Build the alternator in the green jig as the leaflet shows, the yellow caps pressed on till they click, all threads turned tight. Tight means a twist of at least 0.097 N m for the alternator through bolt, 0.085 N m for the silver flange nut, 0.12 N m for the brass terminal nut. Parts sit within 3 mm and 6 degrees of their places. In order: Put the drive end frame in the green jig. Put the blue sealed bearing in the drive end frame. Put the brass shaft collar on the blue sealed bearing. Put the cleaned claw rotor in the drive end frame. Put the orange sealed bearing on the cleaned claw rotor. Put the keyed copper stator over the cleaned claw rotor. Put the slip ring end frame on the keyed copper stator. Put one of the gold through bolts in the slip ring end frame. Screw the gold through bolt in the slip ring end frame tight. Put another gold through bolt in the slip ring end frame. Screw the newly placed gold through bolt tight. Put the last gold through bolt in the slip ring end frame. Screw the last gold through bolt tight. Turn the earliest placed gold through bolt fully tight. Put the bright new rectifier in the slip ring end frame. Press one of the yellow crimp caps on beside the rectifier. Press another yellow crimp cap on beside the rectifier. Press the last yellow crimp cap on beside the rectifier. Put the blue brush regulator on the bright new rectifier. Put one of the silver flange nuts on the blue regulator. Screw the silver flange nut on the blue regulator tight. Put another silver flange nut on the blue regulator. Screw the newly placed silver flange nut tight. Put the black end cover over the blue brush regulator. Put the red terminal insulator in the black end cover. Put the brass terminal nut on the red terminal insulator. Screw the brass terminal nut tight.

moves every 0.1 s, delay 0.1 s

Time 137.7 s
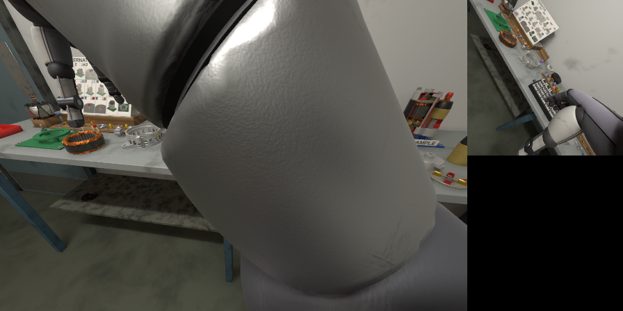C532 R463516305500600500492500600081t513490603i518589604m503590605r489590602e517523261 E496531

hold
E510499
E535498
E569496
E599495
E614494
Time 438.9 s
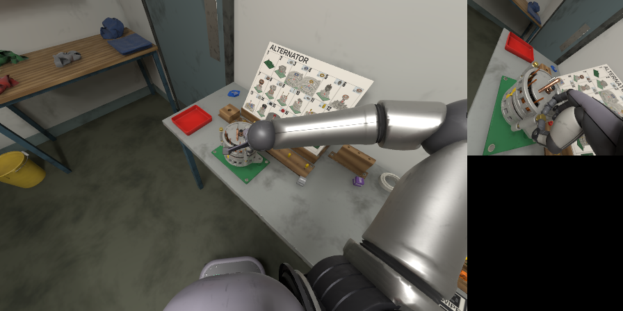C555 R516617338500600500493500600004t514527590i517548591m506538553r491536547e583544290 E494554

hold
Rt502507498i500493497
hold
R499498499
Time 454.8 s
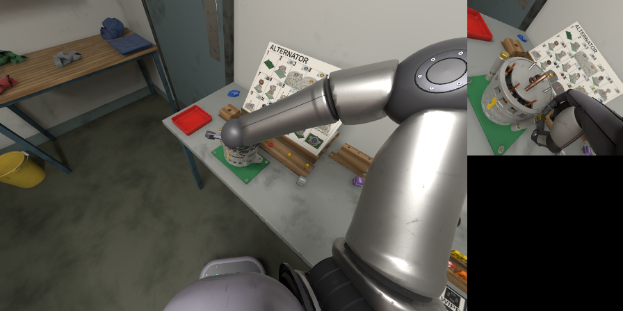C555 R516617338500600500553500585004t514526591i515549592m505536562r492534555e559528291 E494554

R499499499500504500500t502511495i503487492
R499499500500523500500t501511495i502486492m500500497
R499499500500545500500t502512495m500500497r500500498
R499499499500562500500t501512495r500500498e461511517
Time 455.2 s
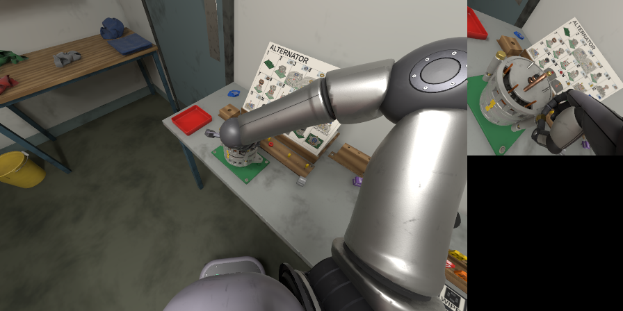C555 R516617338500600500562500579003t514526590i516548592m505536559r492534552e558529292 E494554

R498499498500570500500m500500497r500500498
R498500499501572500500e468522519
R498500499501566500500t502509496i502490494r500500499
R498500499500528500500t501503499i501496498m500500501
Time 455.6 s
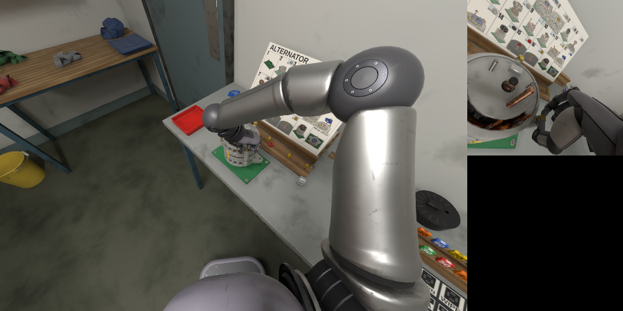C555 R516617338500600500599500515003t514527590i516548592m505536556r492534550e546532297 E494554

R499500500500485500500t500499500i499501500r500500501e505496497
R500500501500449500500t500497500i497503500
R500499500500433500500t500496500i499504500e530482484
R500499499500428499500t500495500i499504500
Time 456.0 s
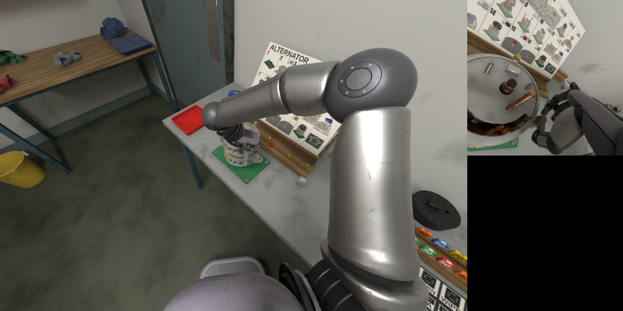C555 R516617338500600500596500527006t514525590i516550592m505536557r492534551e545533297 E494554

R499499499500431499500t501504500i500495499m500500506r500500505e543489483
R499499498500450499500t501505500
R498499498500472500500t501504500
Rt500500499i500498498r500500501
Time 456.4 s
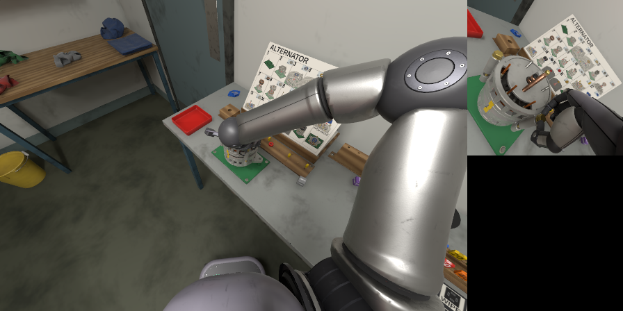C555 R516617338500600500557499582004t514525591i516548593m505536562r492534555e557529292 E494554

Rt501504497i501493495m500500498r500500498
Rt501509495i502489492
R498499499500504500500t501511495i502487492m500500497r500500497
R499499499500523500500t501511496i503486492m500500497
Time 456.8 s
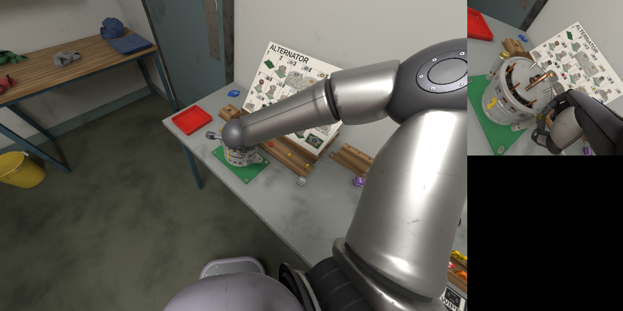C555 R516617338500600500552500585003t515526589i515549592m505536561r492534554e559529291 E494554

R498499499500545500500r500500498e469506512
R498499499500563500500m500500497r500500498
R498499499501571500500t501510496i503488492r500500498e461517519
R498500500501573500500t501511495i503486491m500500497r500500498
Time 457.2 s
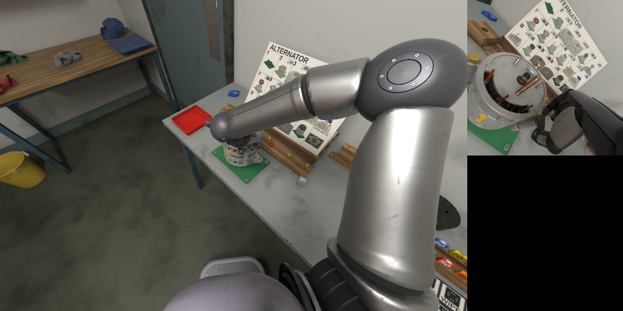C555 R517617338500600500585500553003t515526590i515548592m505536557r492534551e552530294 E494554

R497500500501566500500t500509496i502489493e475522517
R498500501500529500500t500503499i501496498m500500501r500500501
R499500501500485500500t500499500i499501500
R499500501499450499500t501497500i497503500e518485488
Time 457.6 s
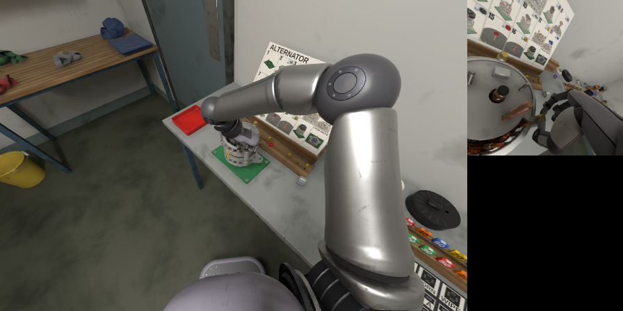C555 R516617338500600500600500497003t513526590i517548592m505536556r492534550e543535299 E494554

R500499499500433499500t501496500i499504500
R500499499500428499500t501495500i499504500e539484483
R499499499500431500500t500498500i499504500
R499499498500450500500t500501500i499504499m500500503r500500502
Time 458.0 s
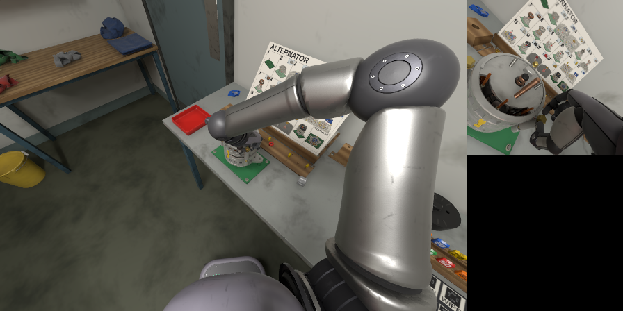C555 R517617338501600500578499563010t514522590i515552593m505536557r492534551e550530294 E494554

R498499499500472500500m500500504r500500503
R498499499m500500504r500500503
Rr500500502
Rm500500502
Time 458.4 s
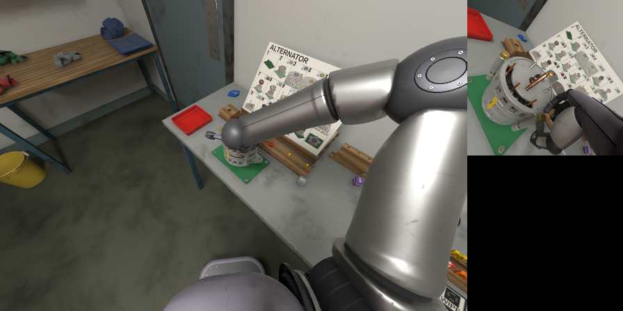C555 R516617338500600500552500585010t514523590i514555592m505536561r492534554e559528291 E494554

Rr500500501
R500500500500496500500
R500500500500489500500
R500500500499486500500t501504500i501495500e514502497
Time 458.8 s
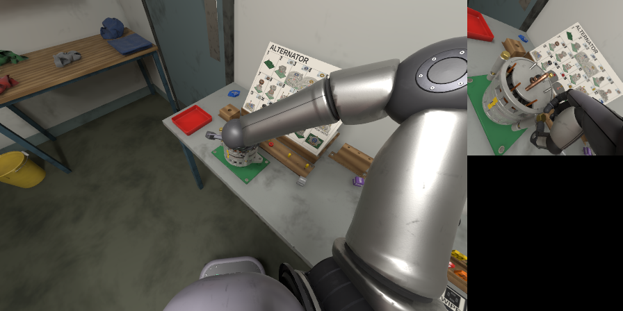C555 R516617338500600500551500586010t514523590i514555592m505536562r492534555e559528291 E494554

R500499500499489500500
R499499500500494500500
Rt500498500i500495500
Ri500495500
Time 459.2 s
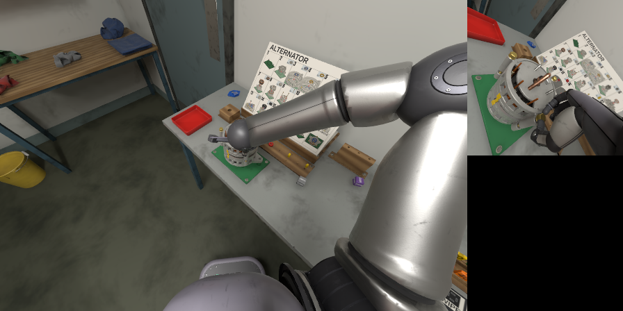C555 R516617338500600500540500591005t515526590i515551592m505536562r492534555e562529290 E494554

Ri500495500
Rt500501500i500498499
Rt500507498i501494496m500500498r500500498
Rt501512495i502491493m500500497
